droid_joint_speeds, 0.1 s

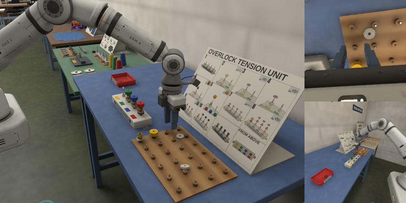R joints 40 52 71 0 58 -28, 570 -431 51, -1 1 -100, -21 -98 -1, 38. Torso joints 530. Camera 79 -982 497, 54 72 -44, 80 -60 -1

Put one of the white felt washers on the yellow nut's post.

[0.04, 0.07, -0.27, 0.00, 0.20, 0.27, 0.66, 0.000]
